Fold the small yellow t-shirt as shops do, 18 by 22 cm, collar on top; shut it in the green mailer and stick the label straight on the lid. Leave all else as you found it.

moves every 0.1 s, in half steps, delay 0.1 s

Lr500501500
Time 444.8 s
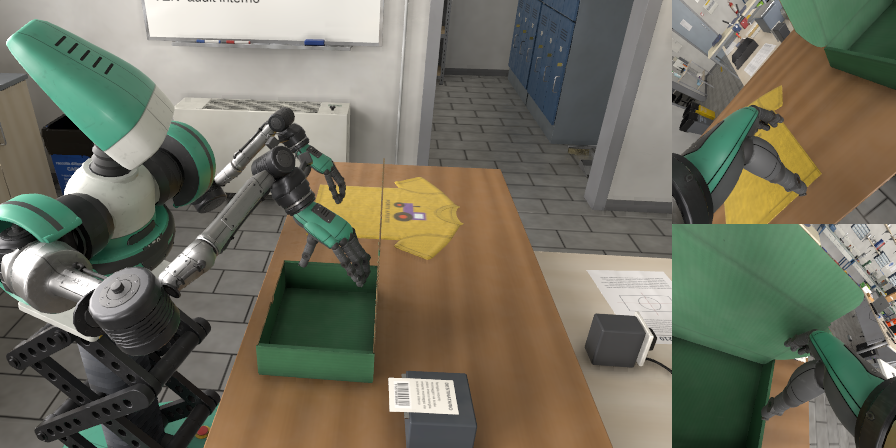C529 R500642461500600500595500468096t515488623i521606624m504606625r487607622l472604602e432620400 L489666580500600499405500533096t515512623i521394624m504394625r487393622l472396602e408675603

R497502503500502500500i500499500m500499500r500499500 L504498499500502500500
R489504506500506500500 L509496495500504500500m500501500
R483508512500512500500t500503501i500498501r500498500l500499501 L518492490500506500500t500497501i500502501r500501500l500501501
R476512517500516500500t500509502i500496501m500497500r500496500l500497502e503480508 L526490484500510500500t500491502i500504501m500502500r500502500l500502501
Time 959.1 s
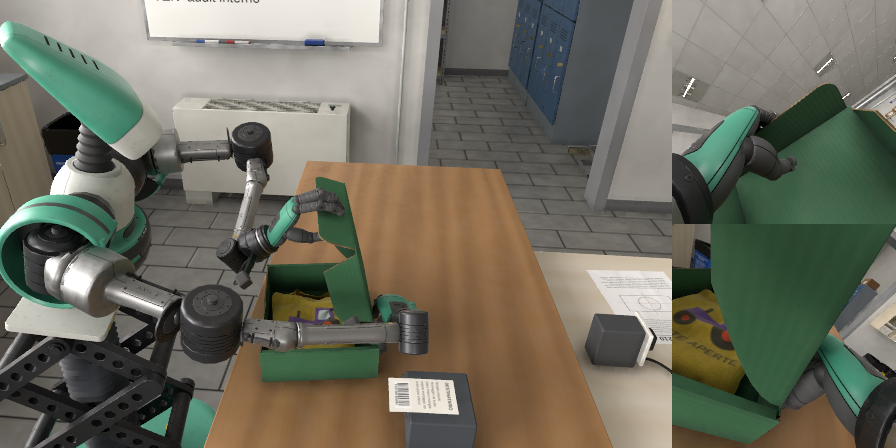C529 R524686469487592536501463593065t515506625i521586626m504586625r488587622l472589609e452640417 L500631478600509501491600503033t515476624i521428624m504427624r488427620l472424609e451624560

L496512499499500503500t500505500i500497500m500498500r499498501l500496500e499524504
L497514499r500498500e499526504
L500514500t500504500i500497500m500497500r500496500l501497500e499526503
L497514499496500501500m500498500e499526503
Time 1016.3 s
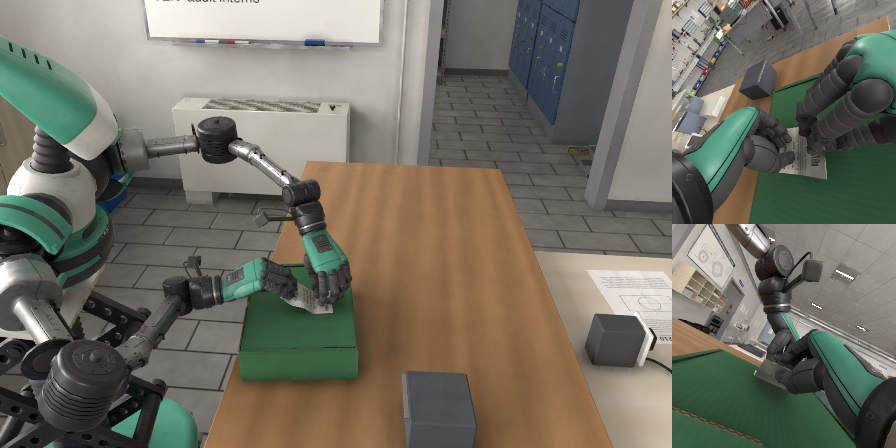C529 R477669483580556524557418501000t515541624i521554625m504555625r488549621l473552609e413643389 L492677483500600499450501587012t515467625i521440625m504440625r488439621l472437609e429623570

R504498501500500506500t500499500i500501500 L500510500
R504498499500500506500
R502500499500500506500t501497500i500503500m500503500r500503500l500503500
R502500499498500507500t500496500r500504500l500504500
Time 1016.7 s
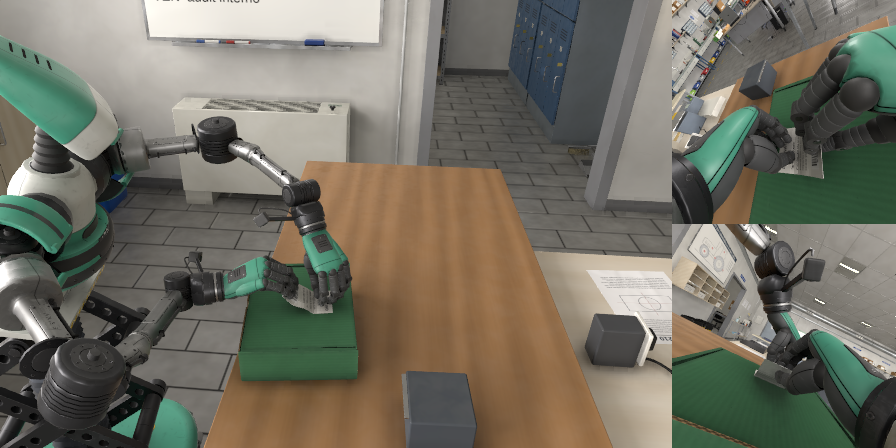C529 R478669483577559524561420501000t516541624i521556625m504556625r488550621l473553609e413642388 L492677483500600499450501587012t515466625i521440625m504440625r488439621l472437609e429622570

R502502499499500509500t500489500i500508500m500508500r500508499l500509500 Lt500500499
R503502501500500506500t500493500i500502500m500502500r500508500l500506500
R503502501500500506500t500488500i500506500m500506500r500510500l499511500
R502502499500500506500t500492500i500503500m500503500r500507501l500507500 Lt499500500
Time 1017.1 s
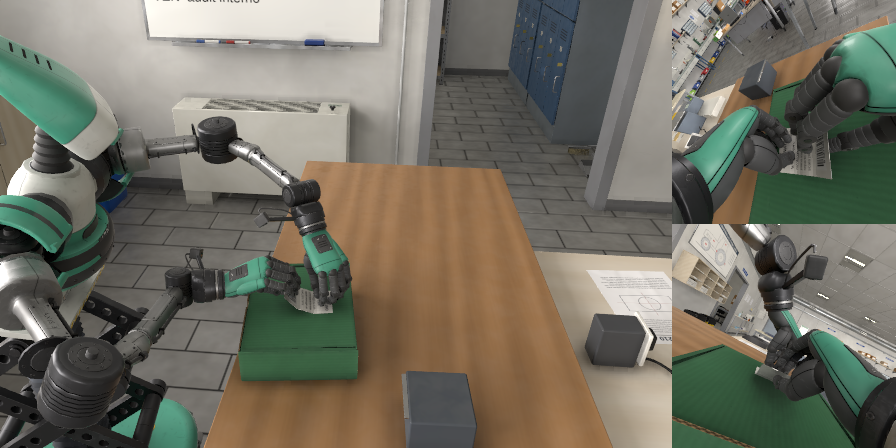C529 R478669483574563524564424501014t515532624i521561625m504561625r488559621l473561609e413641388 L492677483500600499450501587012t515467624i521440625m504440625r488439621l472437609e429622570

R502502499500500506500t500491500i500505500m500505500r500506500l500507500
R500502500500500506500t500494500r500504500
R500502500499500504500i500502500
R500502500499500504500t500498501i500502501m500502500r500502500l500502500
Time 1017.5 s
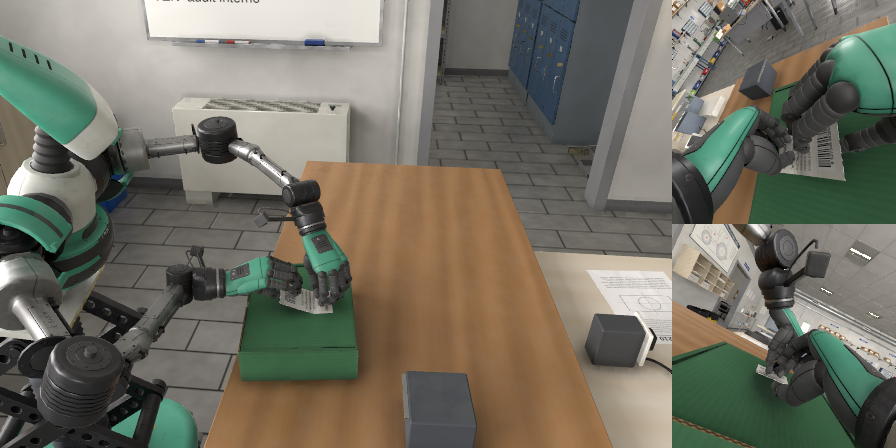C529 R478670483571566523568427501028t515522624i521565625m504566625r488566621l473568609e413641388 L492677483500600499450501587012t515467624i521440625m504440625r488439621l472437609e429623570

R500502500499500504500
R500502500499500504500t500501501i500501500 Lt500499500
Rt500503500
R500502500501500502500t500503500
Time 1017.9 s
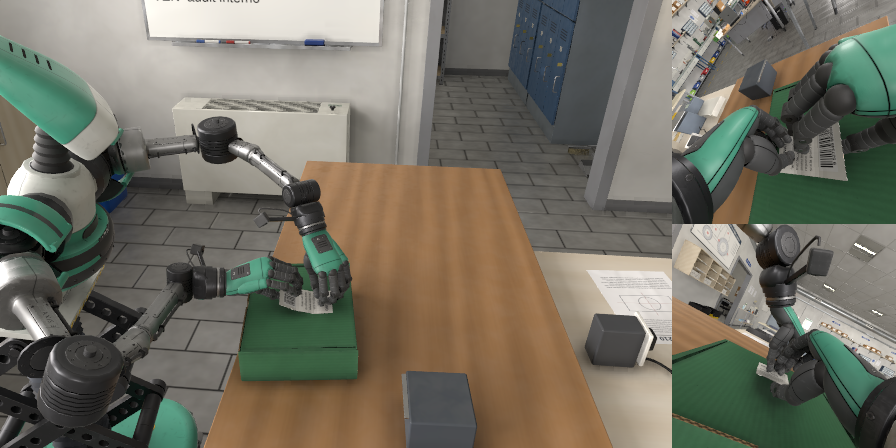C529 R477670483569568523570428501031t515522625i521567625m504568625r488568621l473570609e413640388 L492677483500600499450501587012t515467624i521440625m504440625r488439621l472437609e429623570

Rt500504500
hold
R502500499t501503500
hold
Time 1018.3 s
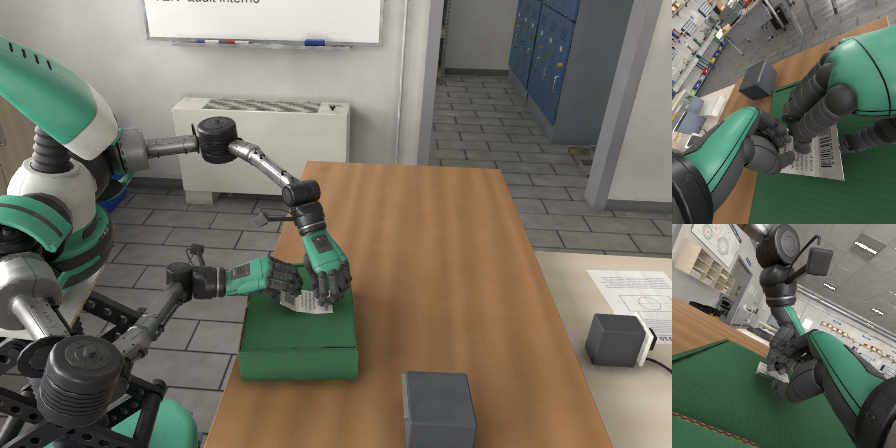C529 R477671483569568523570429501027t514526625i521567625m504568625r488568621l473570609e413640388 L492677483500600499450501587012t515467624i521440625m504440625r488439621l472437609e429623570

R504500499
hold
R504500499
hold
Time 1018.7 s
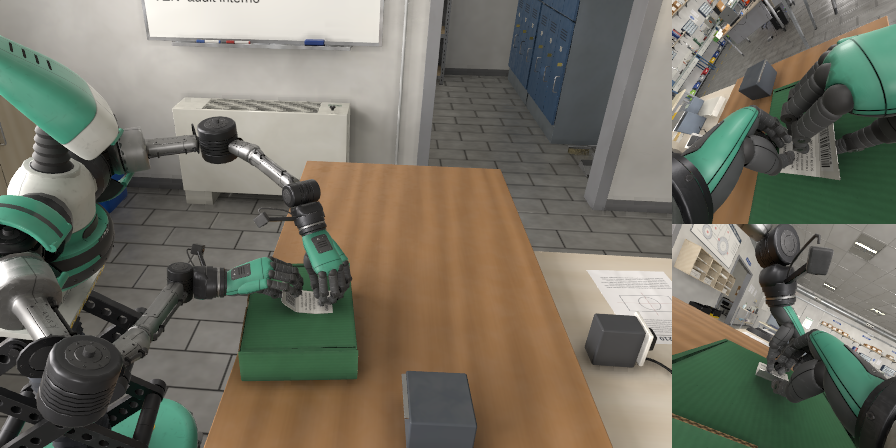C529 R478670483569568523570429501026t515527625i521567625m504568625r488568621l473570609e413640388 L492677483500600499450501587012t515467624i521440625m504440625r488439621l472437609e429623570

hold
hold
R500502500
R498502501 Li500500501
R496502499
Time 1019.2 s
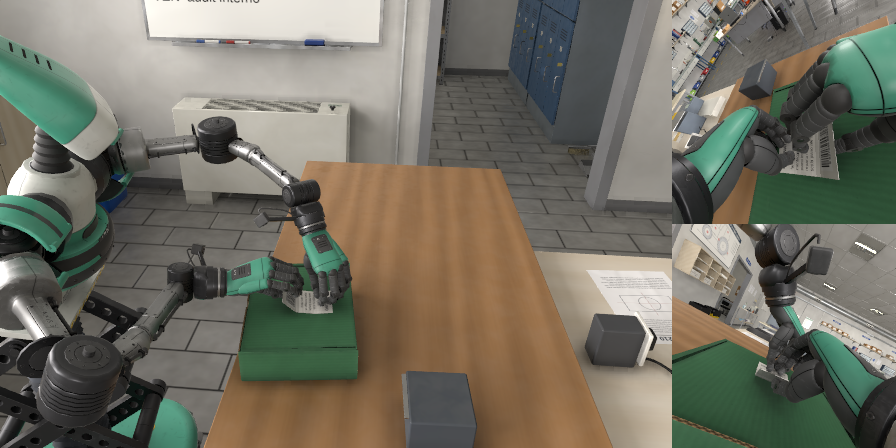C529 R478670483569568523570429501026t516527625i521567625m504568625r488568621l473570609e413640388 L492677483500600499450501587012t515467624i521440625m504440625r488439621l472437609e429623570

R494502500
R494502500t500500499 Lt500499500
R494500500
R492500501 Li500498500
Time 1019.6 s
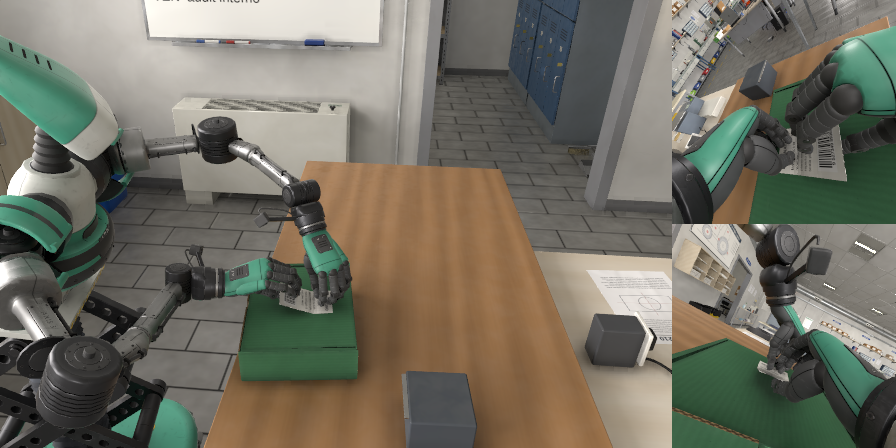C529 R477671483569568523570429501025t515527624i521567625m504568625r488568621l473570609e413641388 L492677482500600499450501587012t515467624i521441626m504440625r488439621l472437609e429623570

Rt499498500
R494498500 L500510500502500499500
Li500498500
Rt500498500
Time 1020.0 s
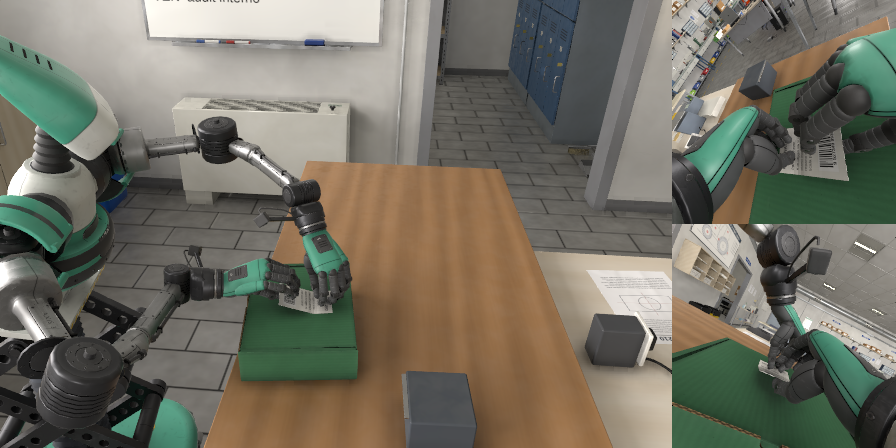C529 R476671483569568523570429501025t515527624i521567625m504568625r488568621l473570609e413641388 L492677483500600499450501587012t515467624i521440625m504440625r488439621l472437609e429622570

hold
Lt499499500
hold
R500500500t501501500 Lt499499500
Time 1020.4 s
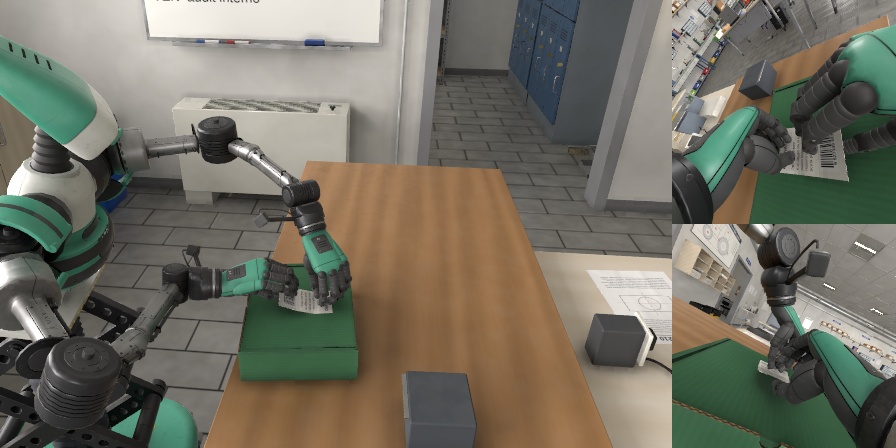C529 R475671483569568523570429501027t514526624i521567625m504568625r488568621l473570609e413641387 L492677483501600500450501587012t515467624i521439625m504440625r488439621l472437609e429622570

hold
R497500499
R493500498
R491500499
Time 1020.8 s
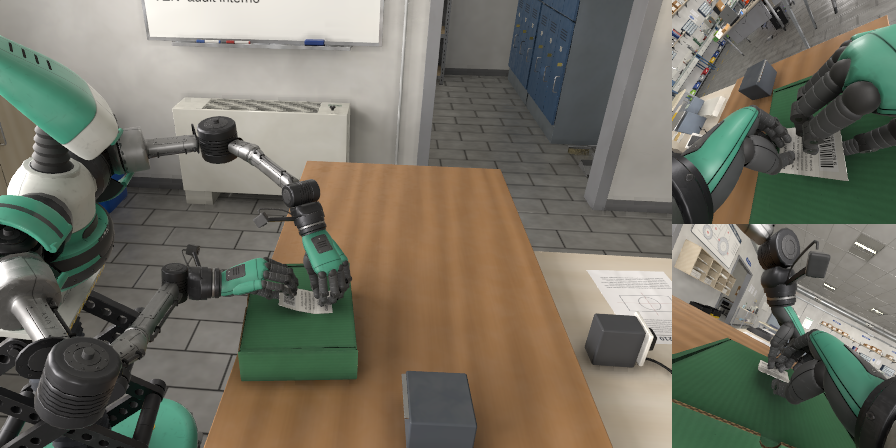C529 R475671483569568523570429501026t515526624i521567625m504568625r488568621l473570609e413641387 L492677483501600500450501587012t515467625i521439625m504440625r488439621l472437609e429622570

R489500500
R489502500
R491502499
R493502498 Lt498499500
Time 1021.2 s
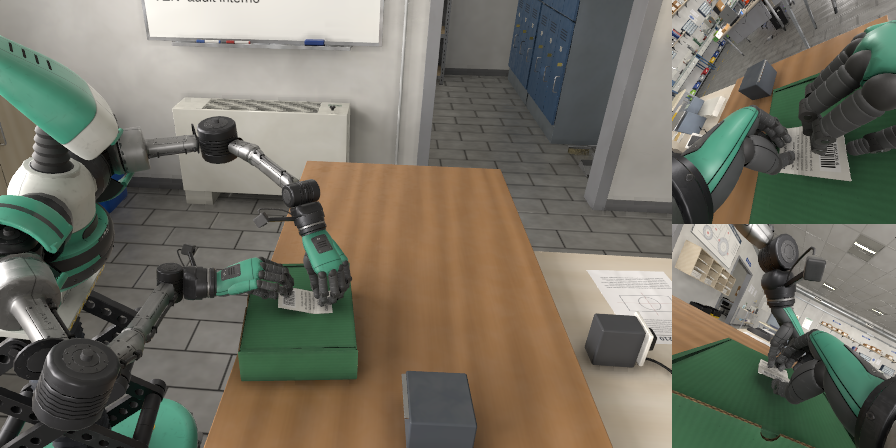C529 R472671483569568523570429501026t515526624i521567625m504568625r488568621l473570609e412641387 L492677483501600500450501587012t515467625i521439625m504440625r488439621l472437609e429622570

R496500499
hold
R500500500 L501510502i500500501
Li500501500
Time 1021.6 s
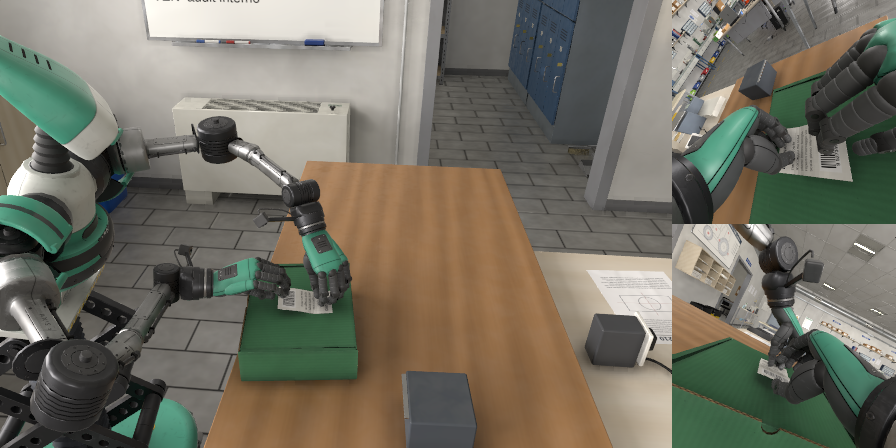C529 R471671483569568523570429501026t515526624i521567625m504568625r488568621l473570609e412641387 L492677483501600500450501587012t515467625i521439625m504440625r488439621l472437609e429622570

hold
hold
R501498497t500499500r500501500
R502494495499502498500i500501500m500501500l500501500 Lt499500499
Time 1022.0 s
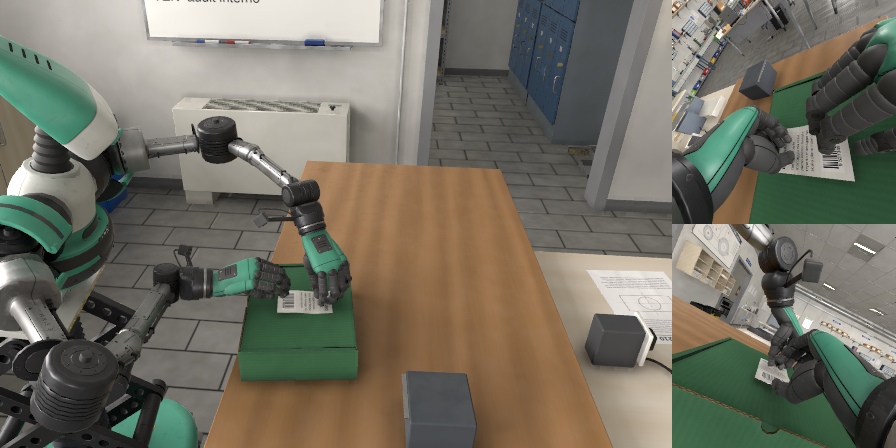C529 R471671483569568523570429501026t515526624i521567625m504568625r488568621l473570609e412641387 L492677483501600499450501587011t515466625i521440625m504440625r488439621l472437609e429622570

R504490492499504496500r500501500
R504488488499506496500t500498500i500502500m500502500r500502500l500502500
R506484481497508497500
R510482473497510497500t500498500i500502500m500502500r500502500l500502500
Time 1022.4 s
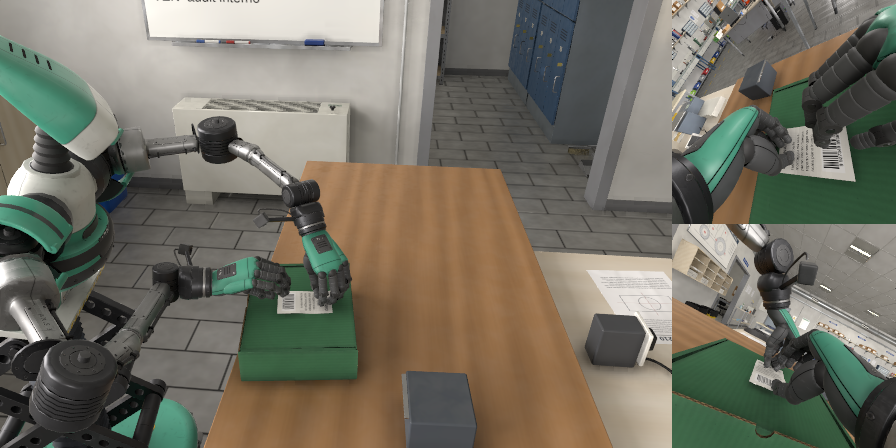C529 R471669481571567521569427500028t515525624i521568625m504569625r488569621l473571609e411641386 L492678482501600499450501587012t514467624i521440625m504440625r488439621l472437609e429622570

R512482468498510494500e490484489 Lt500500501i500499500
R515482465498508494500t500497500i500504500m500503500r500503500l500503500 L501508502
R520482459496508495500t500496500m500503500r500503500l500503500 L500504500
R525484451496510495500r500503500l500503500 L498500501
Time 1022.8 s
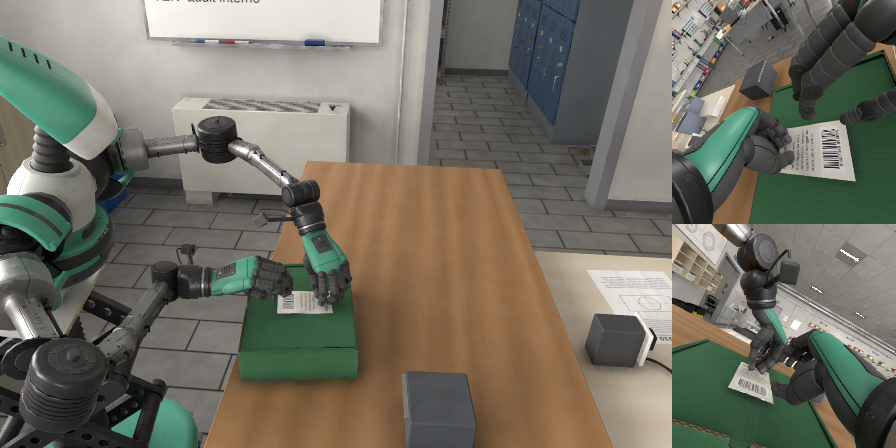C529 R474665475574565515566425497032t515523624i521571625m504571625r488571621l473573609e409638384 L492677483501600499450501587011t515466624i521440625m504440625r488439621l472437609e429622570

R531482443498510494500t500496500i500504500m500504500r500504500l500504500 L498492501
R533482438498510494500 L498486501
R533482436497508497500t500495500i500505500m500505500r500505500l500505500 L496482499t501501500
R534482433497506497500t500497500i500502500m500502500r500502500l500502500 L493484498
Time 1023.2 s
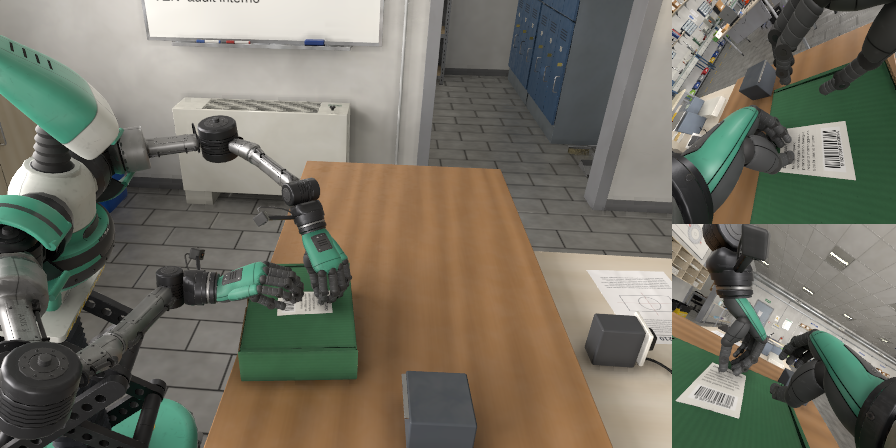C529 R480661463577563509563423494042t515519624i521575625m504575625r488576621l473578610e402636379 L492676483500600500450500587012t514466625i521440625m504440625r488439621l472437609e429622571

R537482430499502496500t500494500i500506500m500506500r500506500l500506500 L487486500e498484505
R540482427499498496500t500498500i500502500m500502500r500502500l500502500 L483488500
R540480427499496496500t500493500i500507500m500507500r500507500l500507500 L477488500
R536480426499494496500t500498500i500501500m500501500r500502500l500501500 L474494498
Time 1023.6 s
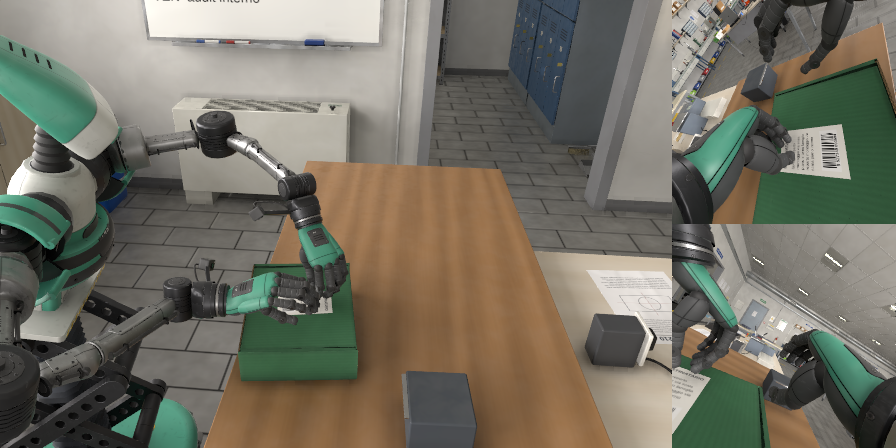C529 R488658448579561506561421494052t515514624i521580625m504580625r488581621l472583610e392632373 L490673483501600500450501587012t515467625i521440625m504440625r488439621l472437609e428619572

R531482424501494496500t500493500i499506500m500507500r500507500l500506499 L476498498
R526482421501494496500t500498500i499501500m500501500r500501500l500500499 L478504499
R522484424499496496500t500493500i500507500m500507500r500506500l501503500 L480508498
R517486433499496496500t500499500i500501500m501501500r500501500l500501500 L485512499
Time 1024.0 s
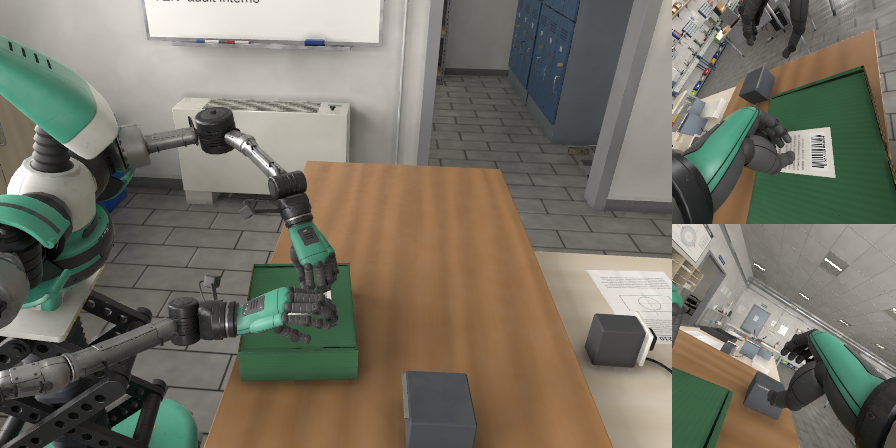C529 R494654433580559510559420497062t515509624i521585625m503586625r488586622l472588609e381629370 L485673482501600500450501587012t515467625i521440625m504440625r488439621l472437609e427618574

R510488450499496498500t500494500i500506500m501506500r500506500l500504499 L492514501
R505490466t500498500i500501500m500501500r500502500 L496514501
R504492480t500493500i500507500m500507500r500507500l500507498 L500510500
R503494484t501498500i500501500m500501500r500501500l499506498 L500510500
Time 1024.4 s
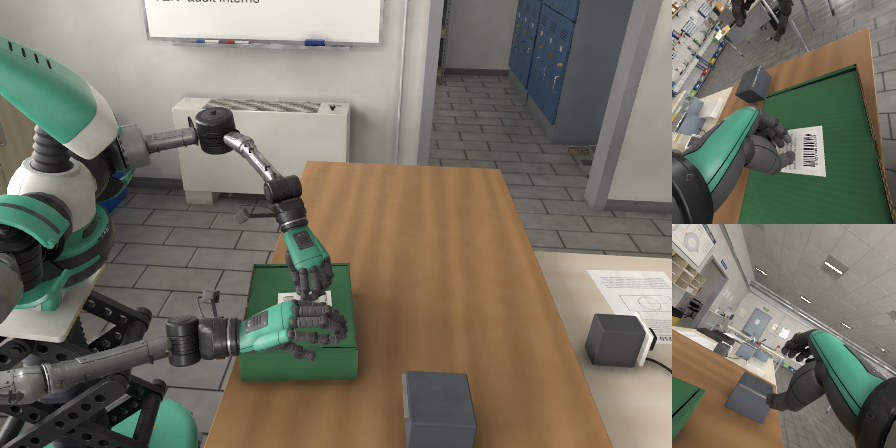C529 R497651422581558511558419499071t514504624i521590625m504590626r488590622l473588610e375628368 L483675482501600500450500587012t515467625i521440625m504440625r488439621l472437609e427618576

R504496486t501494500i500506500m500506500r500506500l499507497 L500510500
R502496489t500498500i500502500m500502500r500502500 L500512500
R502496493t500493500i500507500m500507500r500507500l499507497 L500510500
Rt500498500i500502500m500502500r500502500l499505498 L500508500
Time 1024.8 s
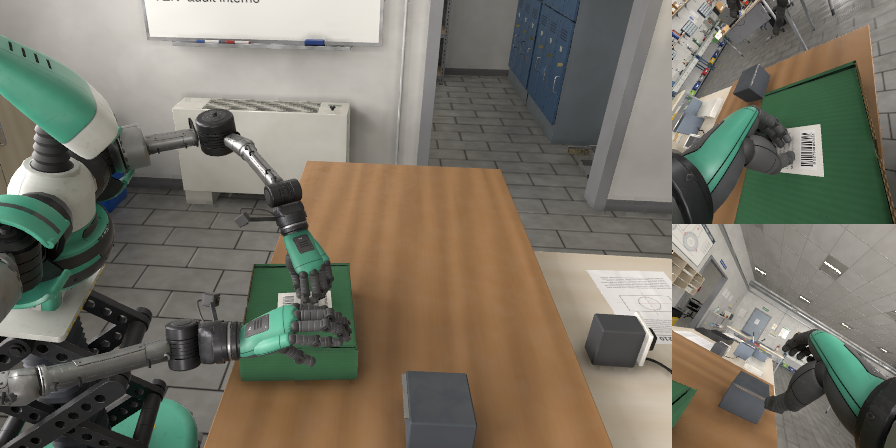C529 R498650419581558511558419499081t515499624i521595625m504595626r487595622l473592608e373627368 L483678482500600500450501587012t515467625i521440625m504440625r488439621l472437609e427620575

R499498498t500494500i500506500m500507500r500506500l499507497
Rt500492499i500507499m500509500r500507500l500507496 L500510500
Ri500507499r500507500l500508496
Ri500504499r500505500
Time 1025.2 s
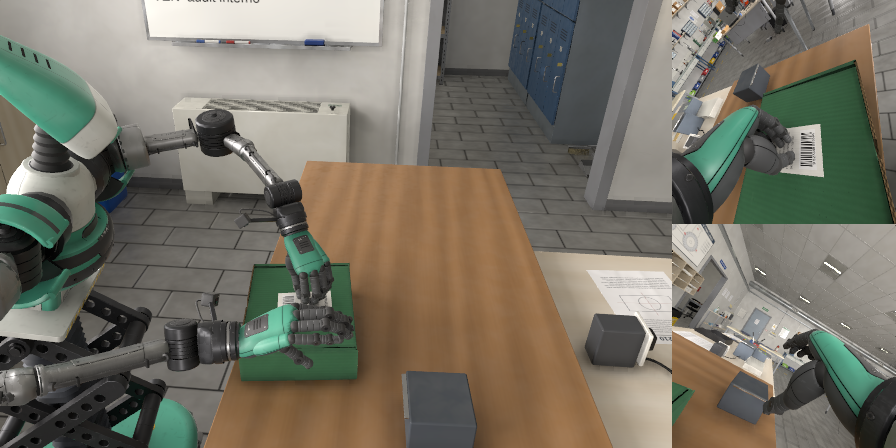C529 R497650418581558511558419499095t515492624i521602625m504602626r487602622l472599605e373627368 L483678482501600500450501587012t515467624i521440625m504440625r488439621l472437609e427620575

hold
Rl499502499
hold
L501506502t500499500
L499502503
L498496501
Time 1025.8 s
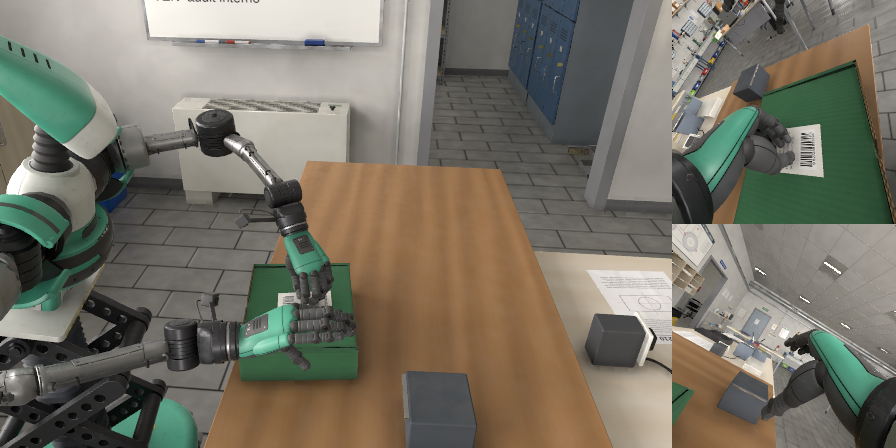C529 R497650418581558511558419499096t515488623i521606624m504606626r487607622l472604602e373627368 L483678482500600500450500587012t515467624i521440625m504440625r488439621l472437609e427620575

L497490499e500490500
L496486499e498484501
L492484501500498500500t500501500e497486503
L485484499500492500500
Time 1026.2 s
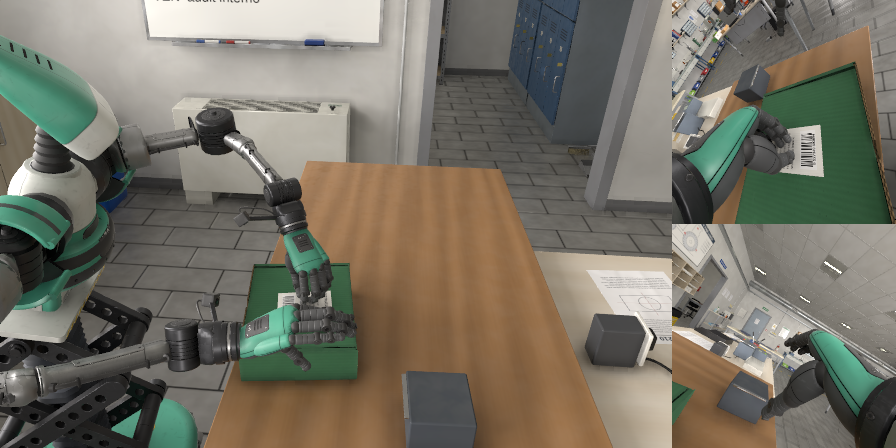C529 R498650418581558511558419499096t515488623i521606624m504606626r487607622l472604602e373627368 L482677482500600500450500587012t515466624i521440625m504440625r488439621l472437609e427618575

R500502500 L476490498500488500500
L472494499500486500500
L470498500500486500500
L472504499500486500500
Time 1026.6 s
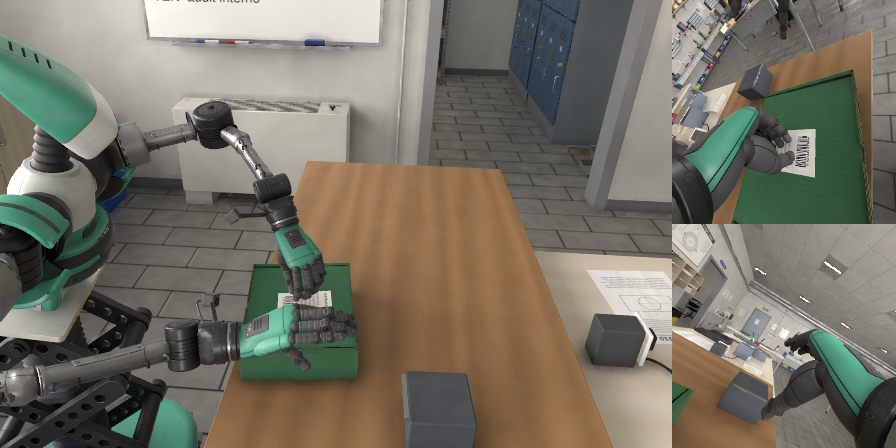C529 R498650418581558511558419499096t515488623i521606624m504606626r487607622l472604602e373627368 L478674482500600500444500583012t515467624i521440625m504440625r488439621l472437609e426615577

L476508498500486500500
L485514499500490500500e498490501
L494514500500494500500
L499514498
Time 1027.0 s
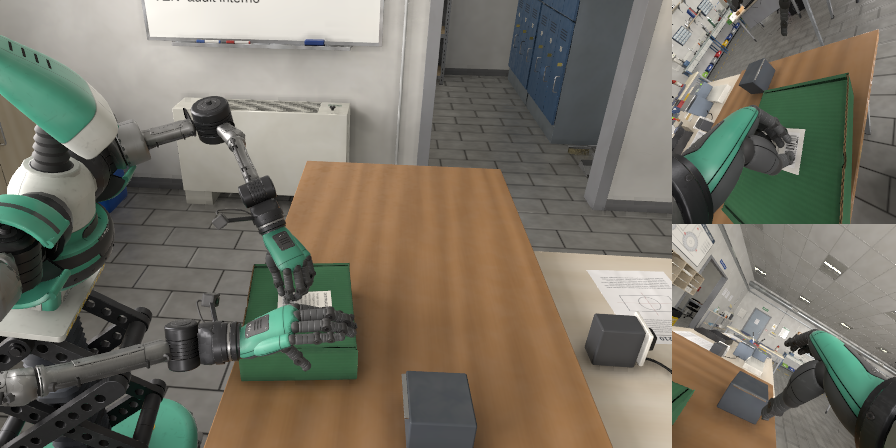C529 R498650418581558511558419499096t515488623i521606624m504606626r487607622l472604602e373627368 L473676482500600500436500577012t515467624i521440625m504440625r488439621l472437609e425612578

L499512498
L500512500
L501510502
hold
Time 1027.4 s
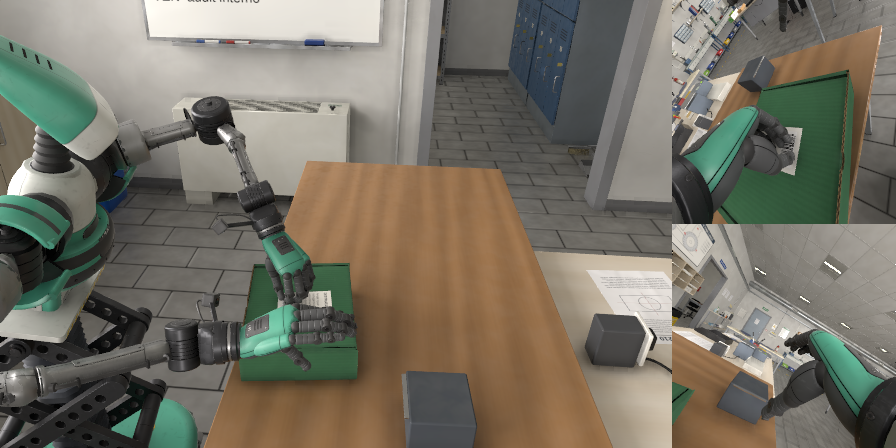C529 R498650418581558511558419499096t515488623i521606624m504606626r487607622l472604602e373627368 L473678482500600500436501576013t515467624i521440625m504440625r488439621l472437609e425613578

hold
hold
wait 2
L498498501t501500500
L498484501
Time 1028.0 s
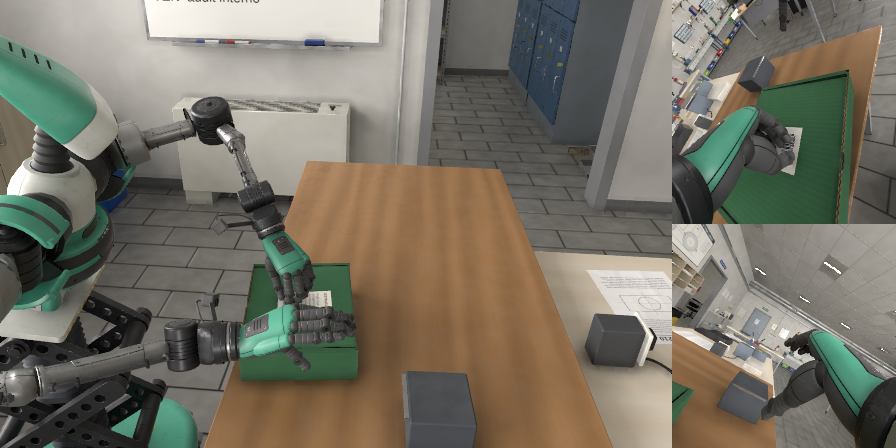C529 R497650418581558511558419499096t515488623i521606624m504606626r487607622l472604602e373627368 L473678482500600500436500576012t515467624i521439625m504440625r488439621l472437609e425613578

L496470501
L492464501499496498500
L485472499498486494500
L480480498495474493500t499500500e491470503
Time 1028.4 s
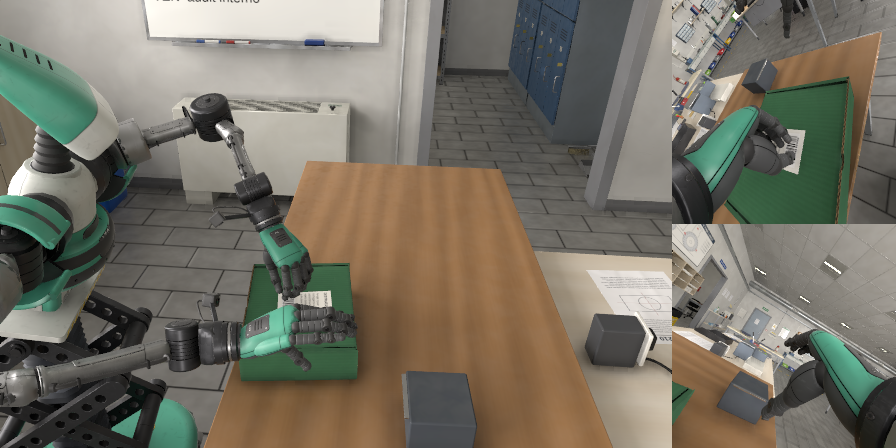C529 R498650418581558511558419499096t515488623i521606624m504606626r487607622l472604602e373627368 L472673482501600500434501575012t516467624i521439625m504440625r488439621l472437609e424611579

L471488495495470491500
L466490493494470489500
L461494492496470489500
L459494493495468491500
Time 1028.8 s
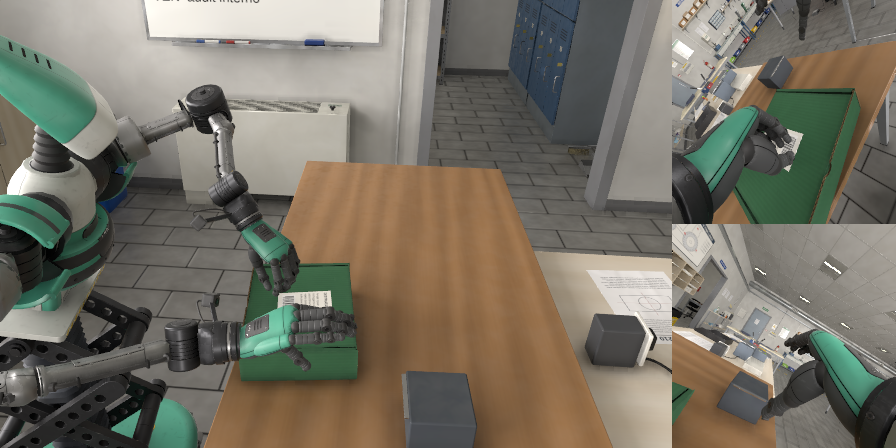C529 R498650418581558511558419499096t515488623i521606624m504606626r487607622l472604602e373627368 L466670481508600497420508560012t515467624i521439625m504440625r488439621l472437609e423606579

L457496492495468491500
L457498492495470491500e506486475
L456500494497470491500
L454504495497470491500
